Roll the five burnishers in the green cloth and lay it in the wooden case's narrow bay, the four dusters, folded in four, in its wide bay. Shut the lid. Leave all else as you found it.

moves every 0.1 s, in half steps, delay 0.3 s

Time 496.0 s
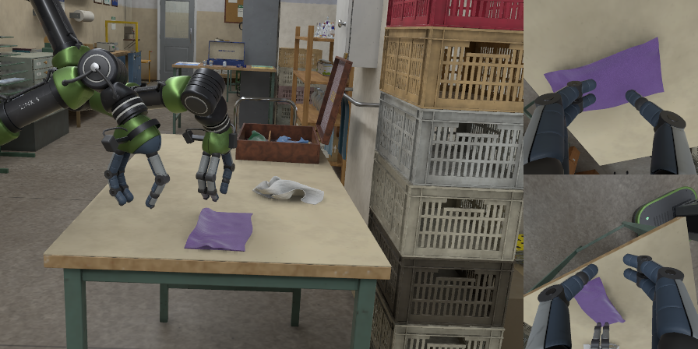C514 R445578502500600500407500537036t500473645i512526647m488526647e348553502 L479589555500600500538500592041t500530646i512471647m488471647e399537584

R494496489 L504514492500478500500
R496498493 L502510493500484500500
R497498497
hold
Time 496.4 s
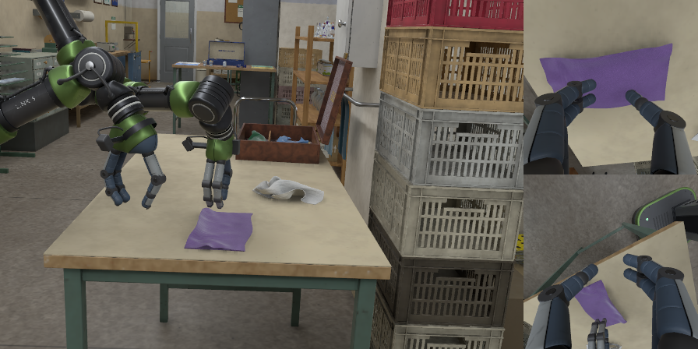C514 R444577499500600501408500538036t500473645i512526647m488526647e347553502 L480592553499600500522500598041t500530646i512471647m488471647e403533581

hold
R498498501
hold
hold
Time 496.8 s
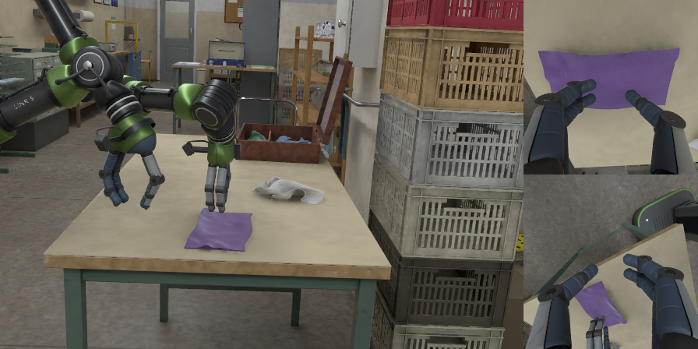C514 R444577498500600501408500538036t500473645i512526647m488526647e347553502 L480593552499600500516500599041t500530646i512471647m488471647e404532580

L499504503499498498500
L500512500499496498500
L502522499500494500500
L504528499500492500500
L504532499500492500500
L504534499499490498500
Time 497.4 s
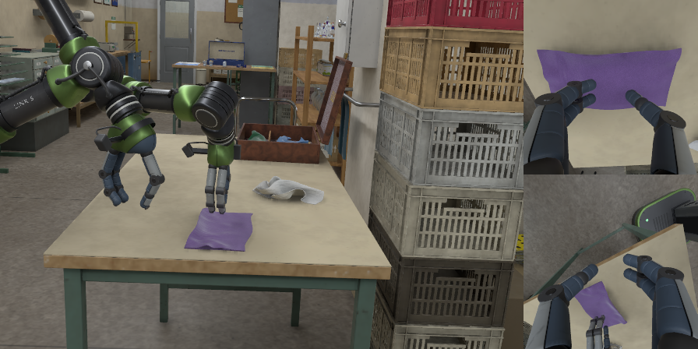C514 R444577498500600501408500538036t500473645i512526647m488526647e347553502 L480595552500600500515500599041t500530646i512471647m488471647e405532580

L504534499497490499500
L504532499497490499500
L502528499498492501500
L502522499500494500500
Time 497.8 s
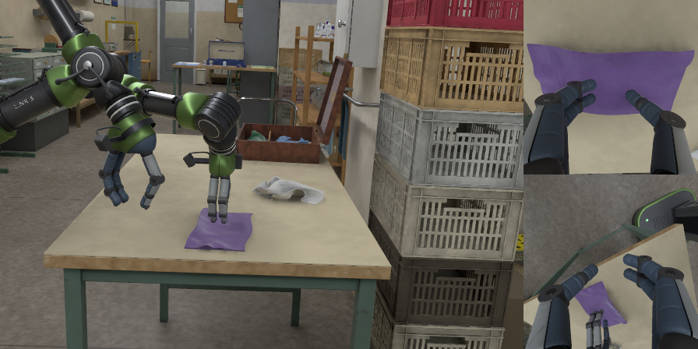C514 R444577498500600501408500538036t500473645i512526647m488526647e347553502 L481601551500600500510500600041t500530646i512471647m488471647e407529579

hold
hold
L498500501499498498500
hold
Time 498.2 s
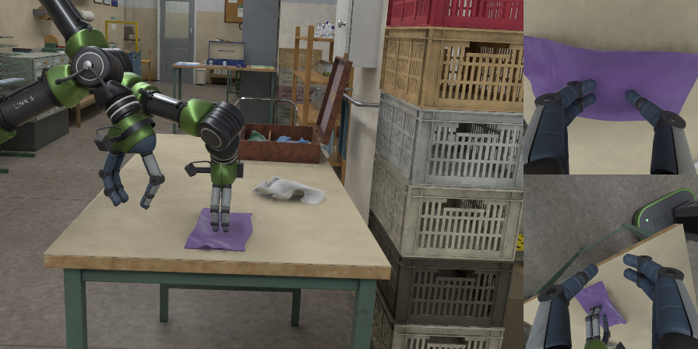C514 R444577498500600500408500538036t500473645i512526647m488526647e347553502 L482605551500600500506500600041t500530646i512471647m488471647e410526578

hold
hold
L498500501
L498502501
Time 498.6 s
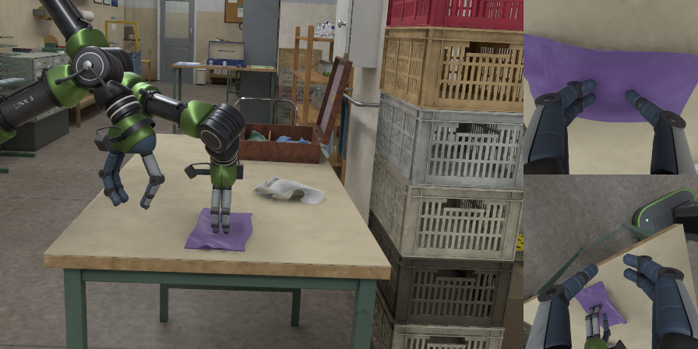C514 R444577498500600501408500538036t500473645i512526647m488526647e347553502 L482605550501600499505501600041t500530646i512471647m488471647e410527578

L498504501
L499506503
L499506503
hold
Li500499500
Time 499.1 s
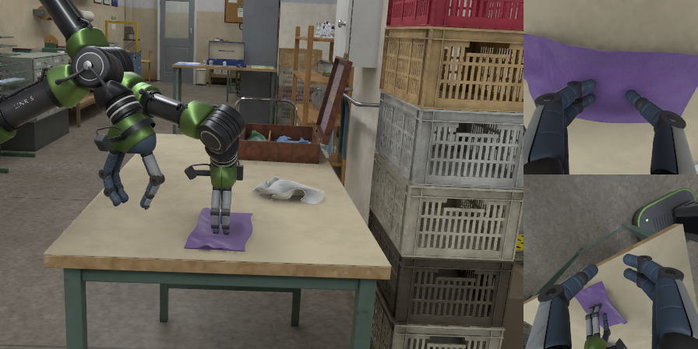C514 R444577498500600501408500538036t500473645i512526647m488526647e347553502 L482606550501600500505500600041t500530645i512472647m488471647e410526577

Lm500499500
L497504503
hold
hold
hold
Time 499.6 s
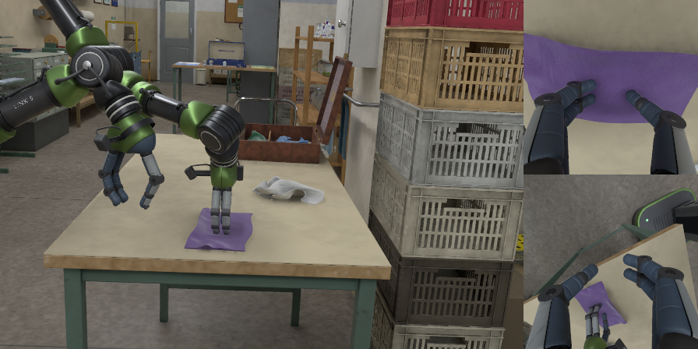C514 R444577498500600501408500538036t500473645i512526647m488526647e347553502 L482606550501600500505500600041t500530645i512471646m488471646e411526577

Lt500496500i500503500m500504500
Li500504500m500505500
Lt500495500
Lt500496500i500504500m500505500
Lt500496500i500504500m500505500
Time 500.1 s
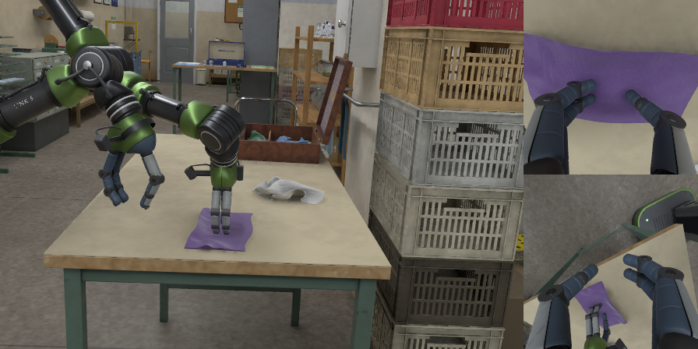C514 R444577498500600501408500538036t500473645i512526647m488526647e347553502 L482606550501600500505500600038t500528645i512473646m488473646e410526577

Lt500496500i500504500m500505500
Lt500496500i500504500m500505500
Lt500496500i500504500m500505500
Lt500496500i500504500m500505500
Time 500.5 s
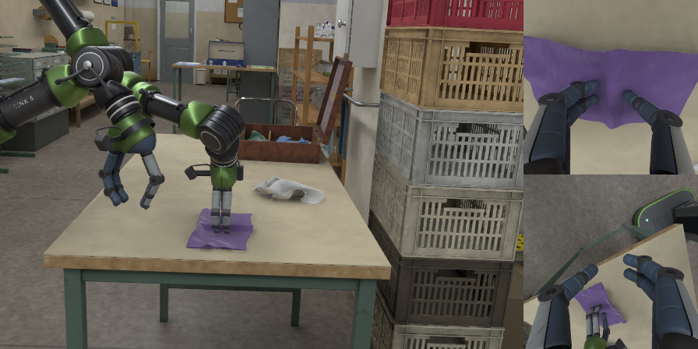C514 R444577498500600501408500538036t500473645i512526647m488526647e347553502 L482606550501600500505500600030t500524645i512477646m488478646e410526577

Lt500496500i500504500m500505500
Lt500496500i500504500m500505500
Lt500496500i500504500m500505500
Lt500496500i500504500m500505500
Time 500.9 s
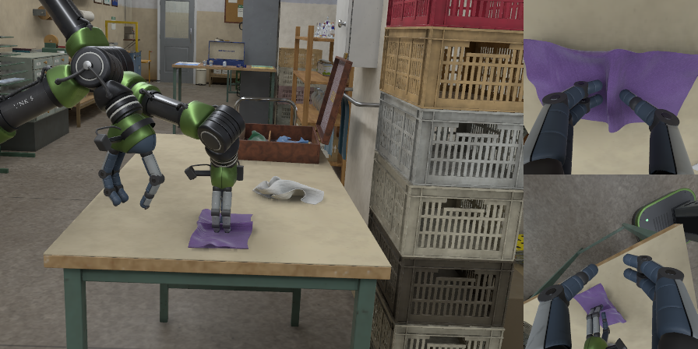C514 R444577498500600501408500538036t500473645i512526647m488526647e347553502 L482606550501600500505500600021t500520645i512481646m488483646e410526577

L496506501t500496500i500504500m500505500
L496504501i500504500m500505500
Lt500496500i500504500m500505500
Li500504500m500505500
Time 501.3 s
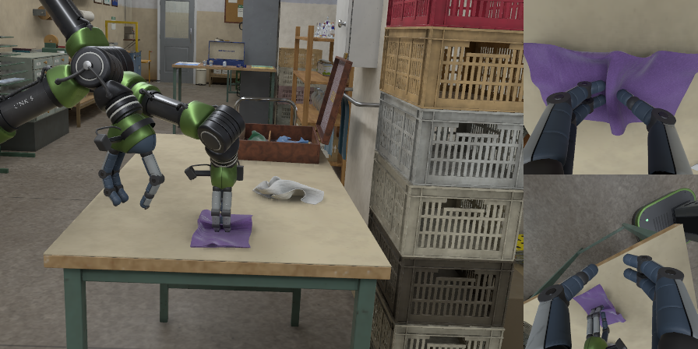C514 R444577498500600501408500538036t500473645i512526647m488526647e347553502 L482606550501600500505500600012t500516645i512485646m488488646e410526577

Lt500496500i500504500m500505500
Lt500501500i500504500m500505500
Li500505500m500506500
Li500505500m500501500
Li500505500m500500499
Li500506500
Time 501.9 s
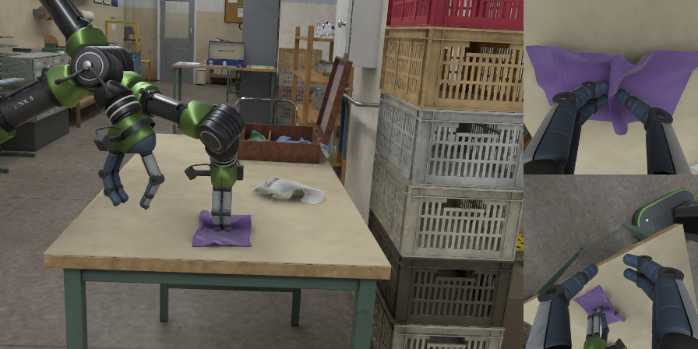C514 R444577498500600501408500538036t500473645i512526647m488526647e347553502 L482606550501600499505501600007t500516646i512490647m488493647e410526577

Li500501500m500501500
L496504506t500496499i500503498m500504499
Lt500493497i500505497m500507498
Lt500492497i500507497m500507497
hold
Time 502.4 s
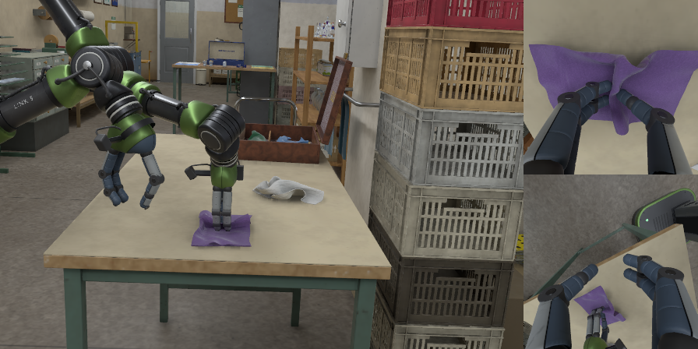C514 R444577498500600501408500538036t500473645i512526647m488526647e347553502 L482606550501600499505501600007t500517646i512493647m488494647e411526577

L497504503i500506498
L497504503
hold
hold
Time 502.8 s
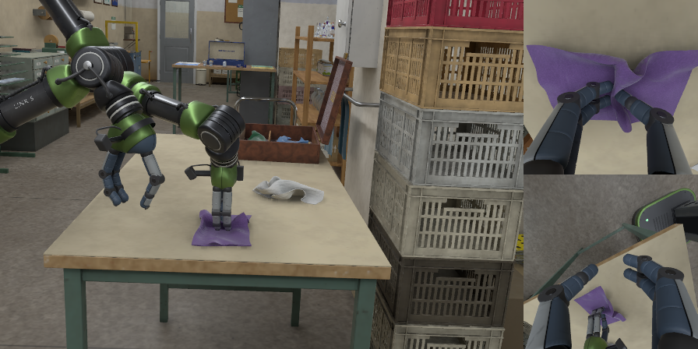C514 R444577498500600501408500538036t500473645i512526647m488526647e347553502 L482606550501600499505501600002t500514644i512495646m488496646e410526577

L497494503t500493498i500505498m500506498
L497488503501502502500t500490496i500508496m500508496
L498476505501504502500m500509496
L498466505t500490496
L498460507500504500500
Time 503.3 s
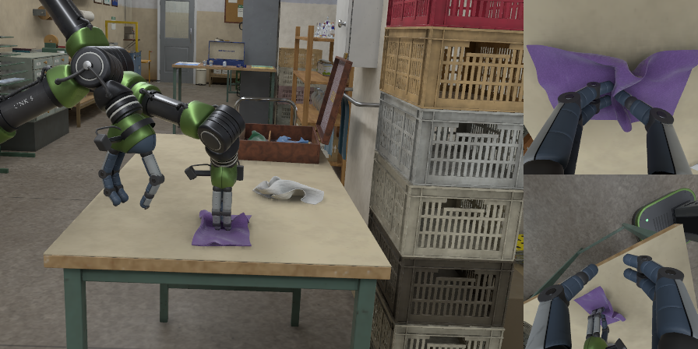C514 R444577498500600501408499538036t500473645i512526647m488526647e347553502 L482605550500600500505500600000t500513644i512496646m488496646e410526577

L499456509501506502500
L498454513501508502500
L500450519500508500500
L501448527500510500500
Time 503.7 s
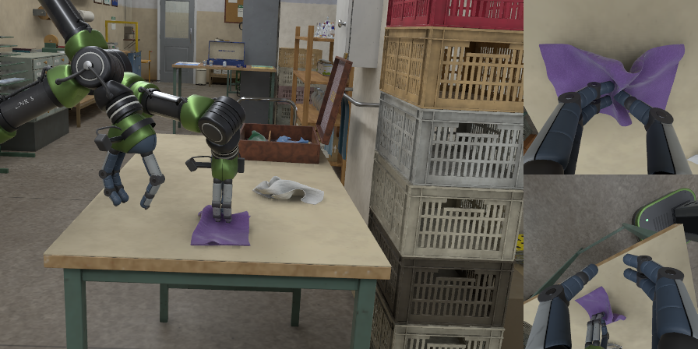C514 R444577498500600501408500538036t500473645i512526647m488526647e347553502 L482600551500600500508500600000t500513644i512496645m488496646e409528579

L500448536500510500500
L500452536500510500500
L498460532500510500500
L500472523
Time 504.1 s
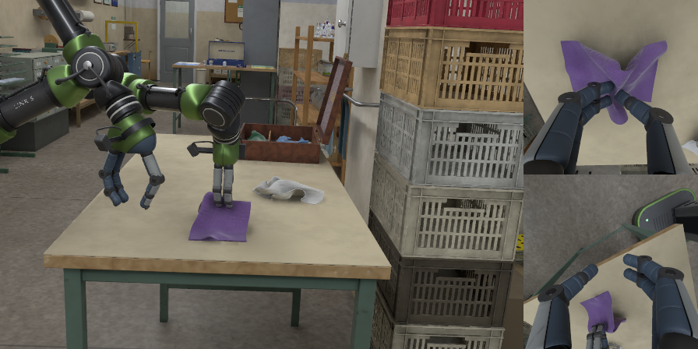C514 R444577498500600501408499538036t500473645i512526647m488526647e347553502 L483592555500600500513500599000t500513644i512496645m488496646e406531581

hold
hold
hold
hold
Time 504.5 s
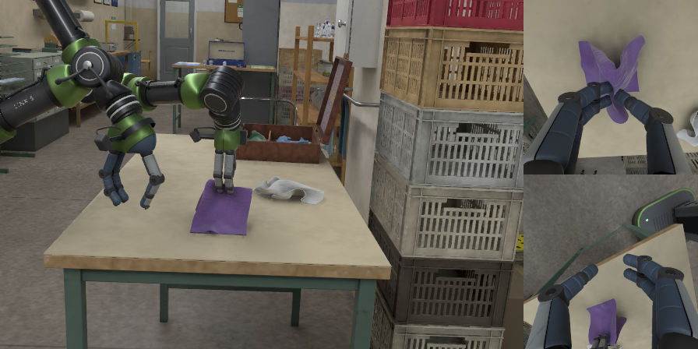C514 R444577498500600501408500538036t500473645i512526647m488526647e347553502 L483587559500600500517500599000t500513644i512496645m488496646e405533584

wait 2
R498496501 L498496501
R498486501e502486499 L498484501e502484499
R498468501e502468499 L498468501e502466499
R499448503e502452499 L498448501e502450499
R499434503e504444501 L496436501e502442499
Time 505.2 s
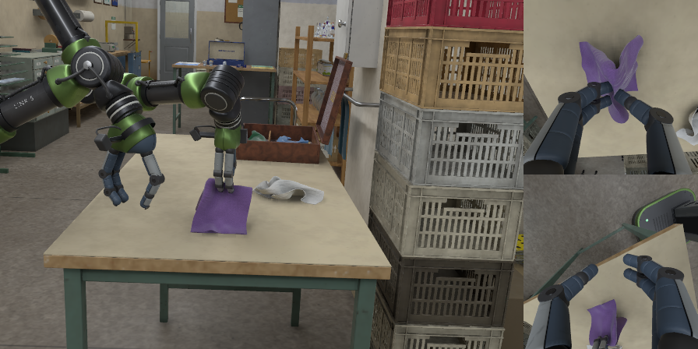C514 R444577498500600500408499538036t500473645i512526647m488526647e347553502 L483586559499600500517500599000t500513644i512496645m488496646e405533584

R497430503e506442500 L496430501e502440499
R498434501e504442501 L497434503e504440499
R498442501e502442499 L499440503e504440499
R498454501e497442499 L499452503e504440499
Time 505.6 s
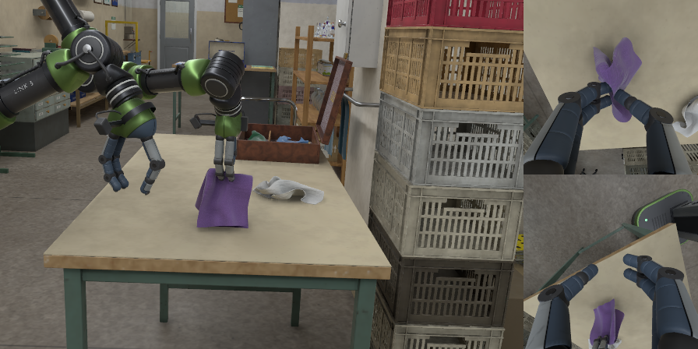C514 R444567498500600500408500538036t500473645i512526647m488526647e348545502 L483577559499600500517500599000t500513644i512496645m488496646e405525584

R498470501e496460499
L498486501
hold
L498496501
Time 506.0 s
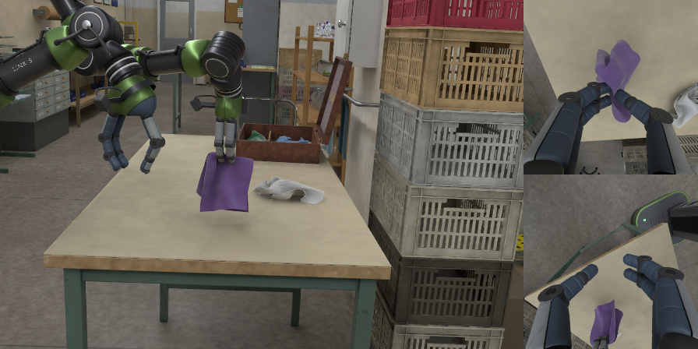C514 R444559498500600501408500538036t500473645i512526647m488526647e347536502 L483569559500600500517500599000t500513644i512496645m488496646e405516584

hold
hold
hold
hold
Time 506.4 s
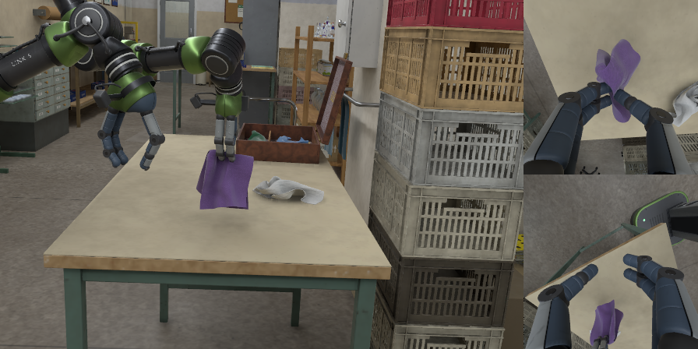C514 R444559498500600501408499538036t500473645i512526647m488526647e347535502 L483568559499600500517500599000t500513644i512496645m488496646e405515584

hold
hold
hold
hold
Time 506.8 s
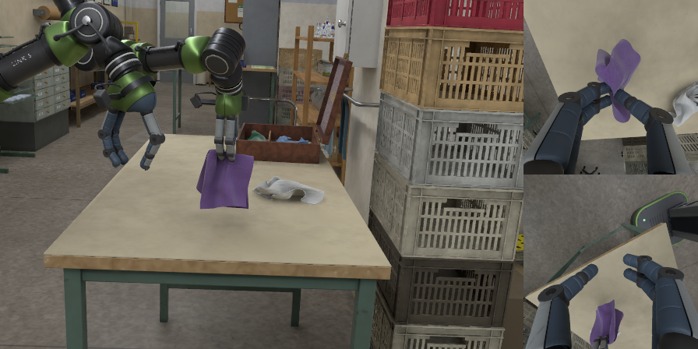C514 R444559498500600501408500538036t500473645i512526647m488526647e347535502 L483568559500600500517500599000t500513644i512496645m488496646e405515584

hold
hold
hold
hold
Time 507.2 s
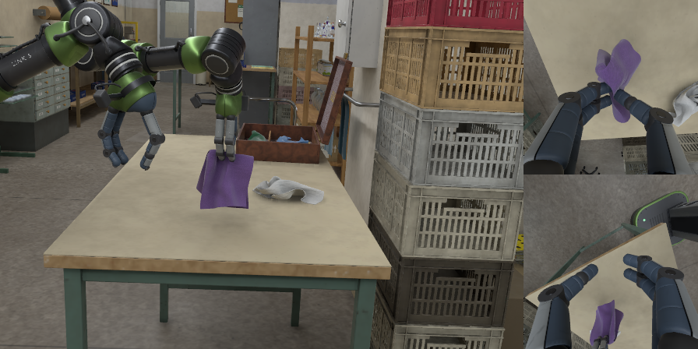C514 R444559498500600501408500538036t500473645i512526647m488526647e347535502 L483568559499600500517500599000t500513644i512496645m488496646e405515584

hold
L494496521
L491494541500498500500
L487494566500496500500
L486492583500494500500
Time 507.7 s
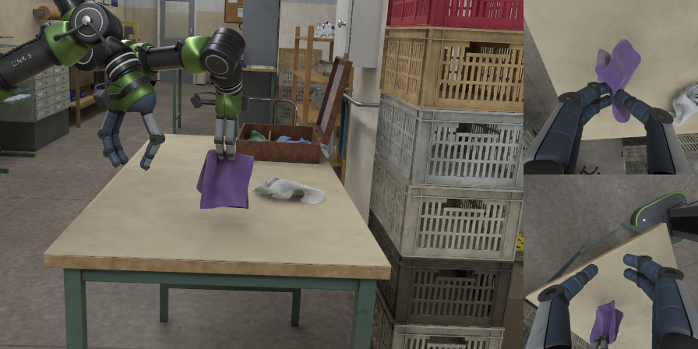C514 R444559498500600501408500538036t500473645i512526647m488526647e347535502 L483568559499600500517500599000t500513644i512496645m488496646e405515584

L484490601500494500500
L483488611500494500500
L480488621500492500500
L478488626502492499500
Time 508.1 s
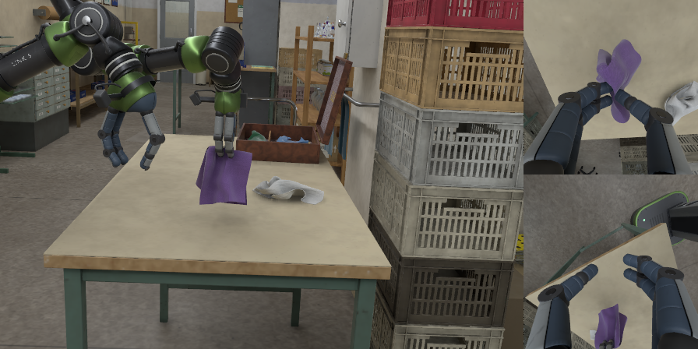C514 R444559498500600501408499538036t500473645i512526647m488526647e347535502 L482567569499600500515500599000t500513644i512496645m488496646e401520590

L477488630502492499500
L476488635502492499500
L478488634500492500500
L478488632500492500500
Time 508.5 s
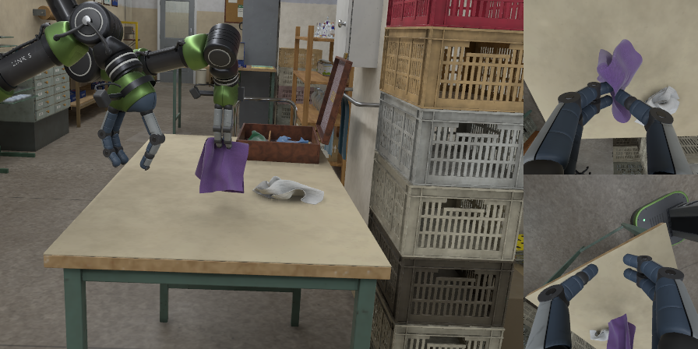C514 R444559498500600501408499538036t500473645i512526647m488526647e347535502 L479566588500600500511500599000t500513644i512496645m488496646e396524599

L478488626502492499500
L479488619502492499500
L480488608502492499500
L482490597
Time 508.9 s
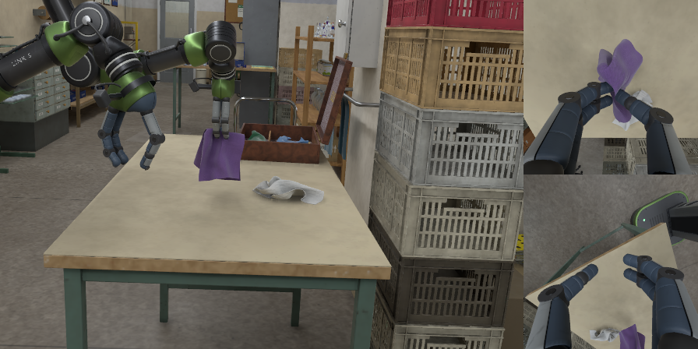C514 R444559498500600501408500538036t500473645i512526647m488526647e347535502 L476564610500600499507501600000t500513644i512496645m488496646e391527607

L485492581502494499500
L488494563
L491494541
L494496521500498500500
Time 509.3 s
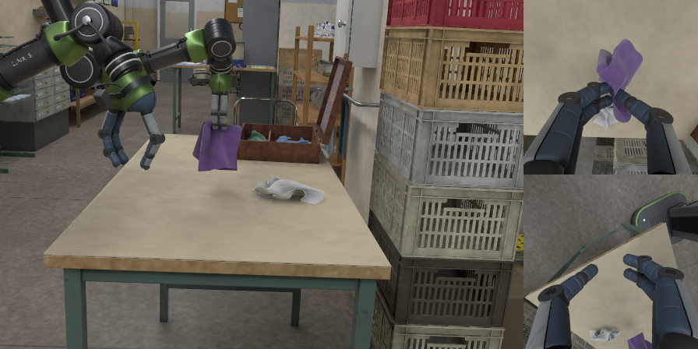C514 R444559498500600500408500538036t500473645i512526647m488526647e347535502 L474562627500600500503500600000t500513644i512496645m488496646e389528612

hold
hold
hold
hold
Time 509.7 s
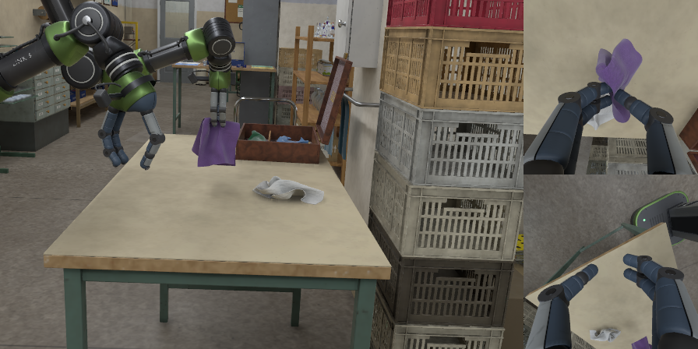C514 R444559498500600500408500538036t500473645i512526647m488526647e347535502 L473562634500600500501500600000t500513644i512496645m488496646e389528614

hold
hold
B501507500
B502520499
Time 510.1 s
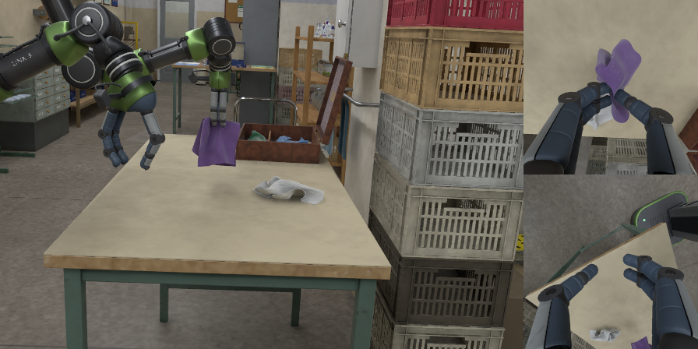C514 R444559498500600500408500538036t500473645i512526647m488526647e347535502 L473562634500600500501500600000t500513644i512496645m488496646e389528614

B503535497
B504544497
B505545497
B504539498
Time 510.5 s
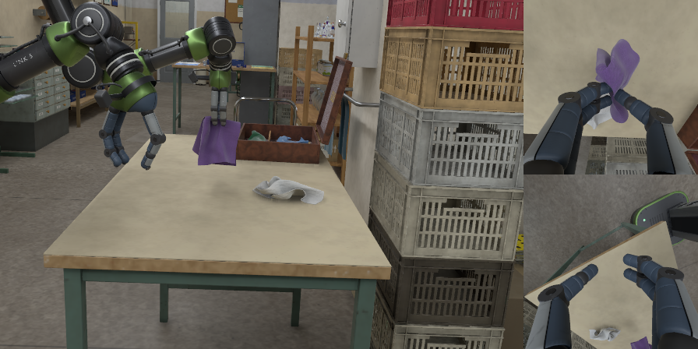C514 R444559501500600501408499539036t500473645i512526647m488526647e348535510 L474561637500600501501499600000t500513644i512496645m488496646e390528621

B503525498
B502510499
B505505499
B511512499
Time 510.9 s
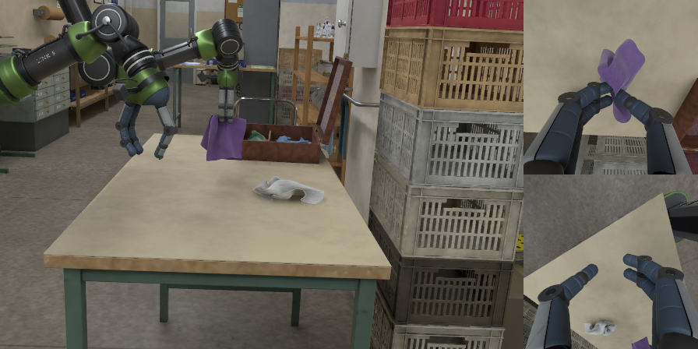C514 R447558523500600500408500539036t500473645i512526647m488526647e350535526 L477563658500600499502501600000t500513644i512496645m488496646e393528637

B519523498
B525532497
B531541497
B535547497
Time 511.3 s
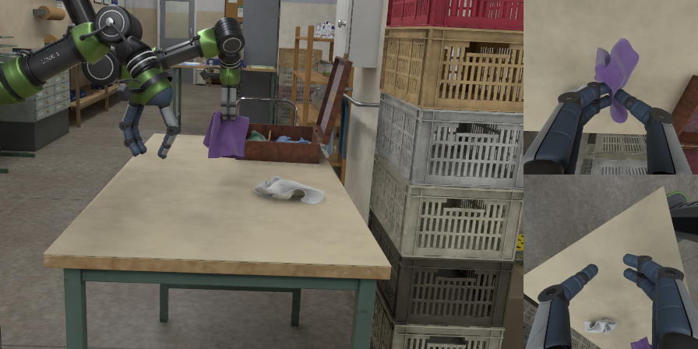C514 R449559521500600502408500540036t500473645i512526647m488526647e355535531 L480560657501600501502499600000t500513644i512496645m488496646e399528642

B538550496
B540551495
B540551495
B539549495
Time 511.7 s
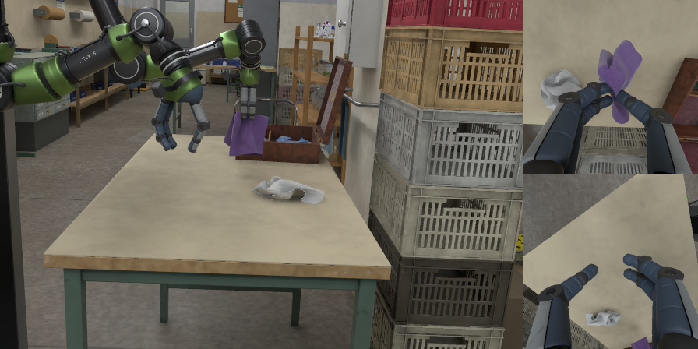C514 R465559542500600500409500541036t500473645i512526647m488526647e371535550 L497562677500600499503501600000t500513644i512496645m488496646e415528660

B537546496
B533542496
B528536497
B522529497
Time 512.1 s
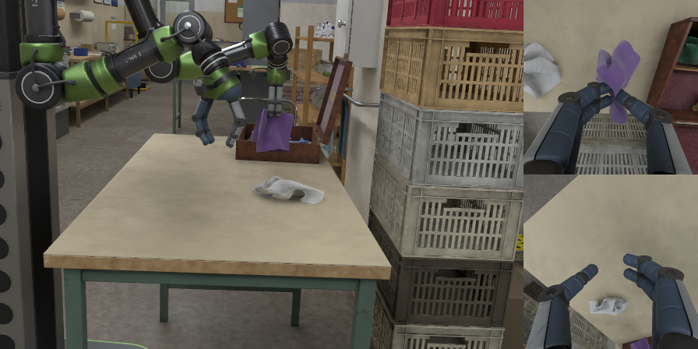C514 R483559559500600500409500542036t500473645i512526647m488526647e389535570 L517562694500600500505500600000t500513644i512496645m488496646e435528680

B516521498
B509511499
hold
hold
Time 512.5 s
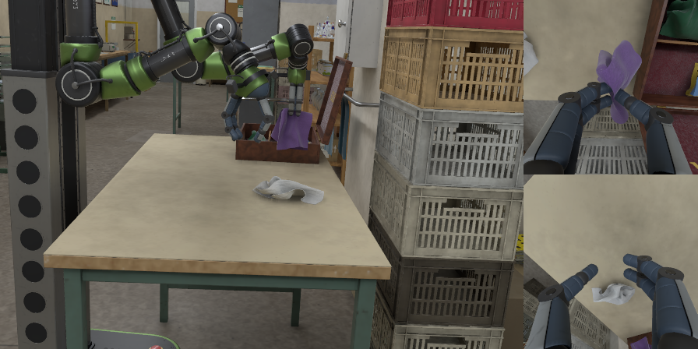C514 R495559573499600500410499543036t500473645i512526647m488526647e399535582 L531562707500600499506501600000t500513644i512496645m488496646e446528691

hold
hold
hold
hold
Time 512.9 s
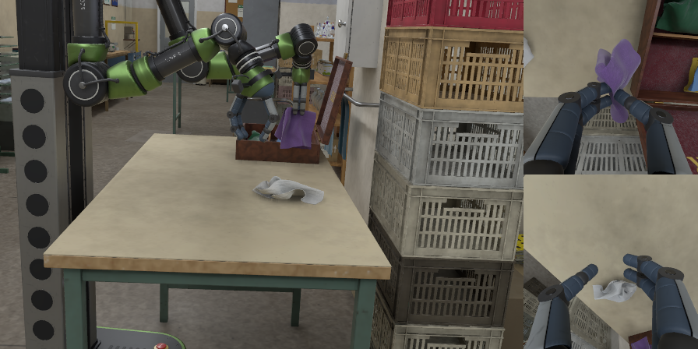C514 R496559573500600501410500543036t500473645i512526647m488526647e400535583 L531562708500600500506500600000t500513644i512496645m488496646e447528692

hold
hold
hold
hold
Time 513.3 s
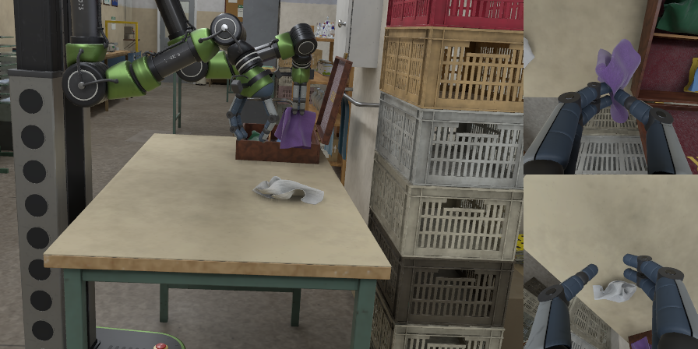C514 R497559574500600500410499543036t500473645i512526647m488526647e400535583 L532562708500600500506500600000t500513644i512496645m488496646e447528692

hold
hold
hold
L498512513
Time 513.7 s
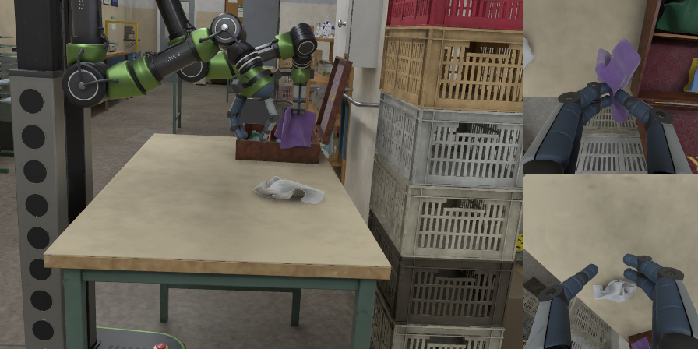C514 R496559574500600500410500543036t500473645i512526647m488526647e400535583 L532562708500600500506500600000t500513644i512496645m488496646e447528692

L497526528
L497542546
L497552558
L497556566
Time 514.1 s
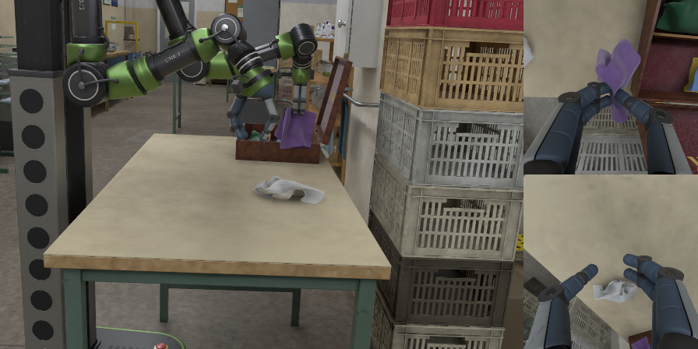C514 R496559574500600500410500543036t500473645i512526647m488526647e400535583 L532563709500600500506500600000t500513644i512496645m488496646e447529692

L497560571
L497556571
L496552569
L497544566499500498500
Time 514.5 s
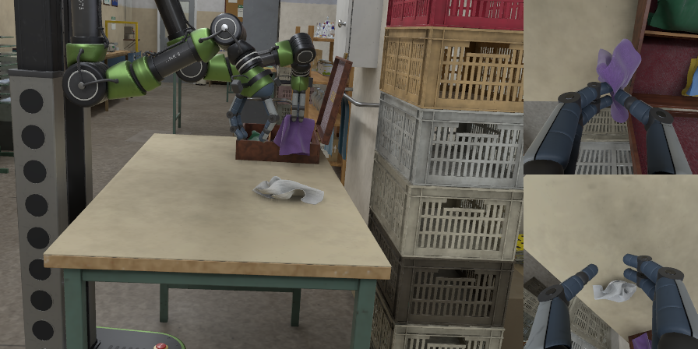C514 R496559574500600500410500543036t500473645i512526647m488526647e400535583 L532571718500600500506500600000t500513644i512496645m488496646e446529695

L499538564497500499500
L501532563493500498500
L502528561489500499500
L501526559487500500500
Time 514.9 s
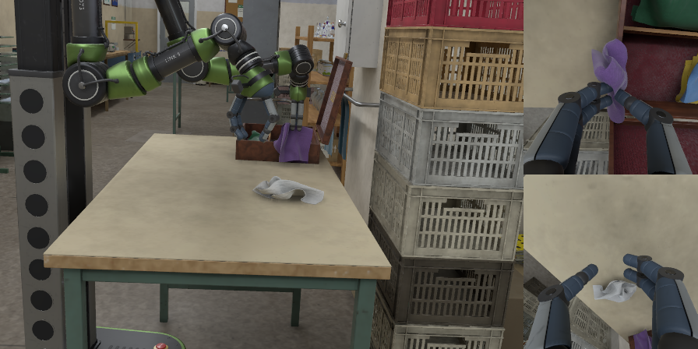C514 R496559574500600500410500543036t500473645i512526647m488526647e400535583 L532580729500600499506501600000t500513644i512496645m488496646e446529699

L500524557485500501500
L500526555485500501500
L499526551485500501500
L500528549485500499500
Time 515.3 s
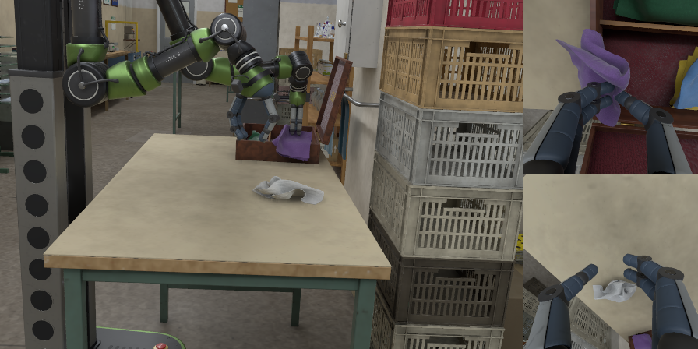C514 R496559574500600500410500543036t500473645i512526647m488526647e400535583 L533585739499600493506507600000t500513644i512496645m488496646e449527703

L499526547487500498500
L499528547487500500500
L500528544487500500500
L500528544485500501500
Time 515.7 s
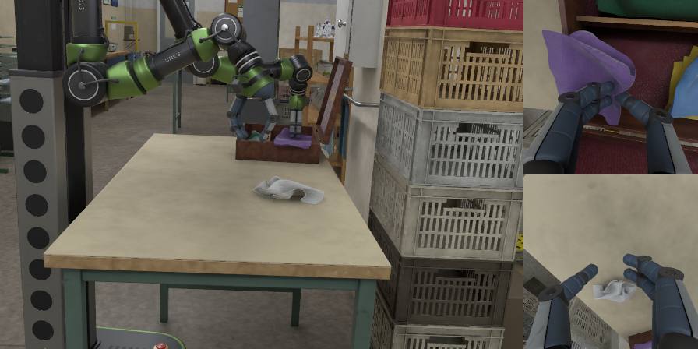C514 R496559574500600500410500543036t500473645i512526647m488526647e400535583 L533589747499599485506515599000t500513644i512496645m488496646e452525708

L501528546485500499500
L500530549483500500500
L500530549483500500500
L500526542485500501500
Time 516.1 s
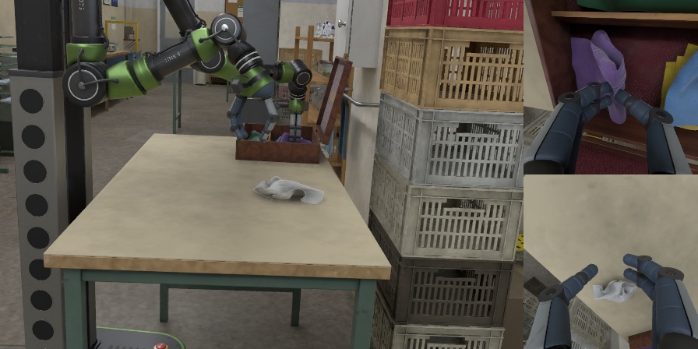C514 R496559574500600500410500543036t500473645i512526647m488526647e400535583 L534594754499597477506523597000t500513644i512496645m488496646e457521714

L499522534489500499500
L498512520494500500500
L498504511
hold
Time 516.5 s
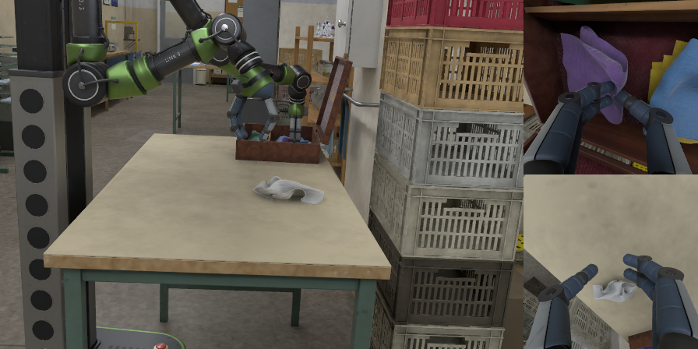C514 R496559574500600500410500543036t500473645i512526647m488526647e400535583 L534599762498595468506532594000t500513644i512496645m488496646e463515722

L497498499
hold
hold
hold
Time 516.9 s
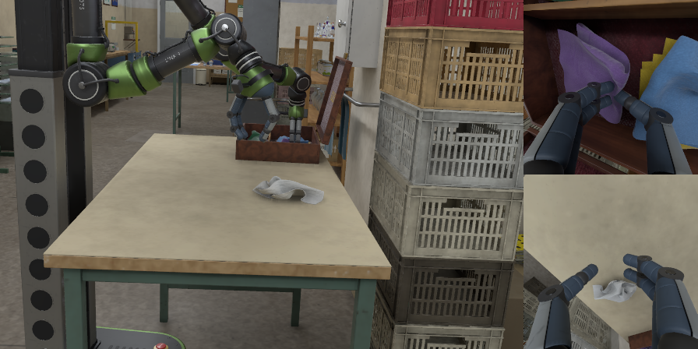C514 R496559574500600500410500543036t500473645i512526647m488526647e400535583 L534601764498594466506534594000t500513644i512496645m488496646e464513724

hold
L497498497
hold
L497496497
L497496497
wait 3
Li500506498m500507497
L498496501t500496499i500499500m500500499
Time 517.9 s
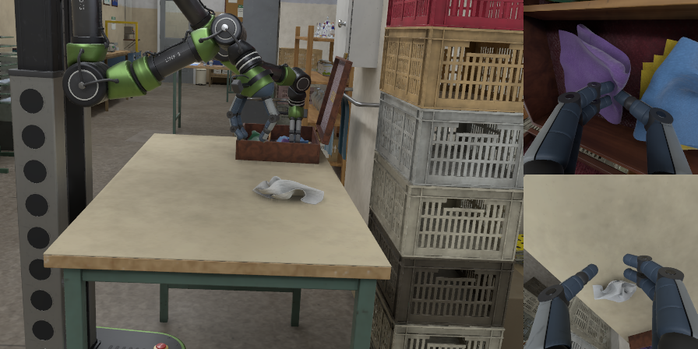C514 R496559574500600500410500543036t500473645i512526647m488526647e400535583 L534601764498594466506534594000t500513644i512496646m488496646e464513724

L498494501t500501501i500491501m500491501
L498492501t500503501i500490501m500489501
L498490501t500509502i500485501m500484501
L499488503t500504501i500493500m500493500
L499482503502500499500t500507500i500492500m500492500
L499476503506500500500t500503500i500496500m500497500
L496466499513498500500t500505500i500495500m500495500
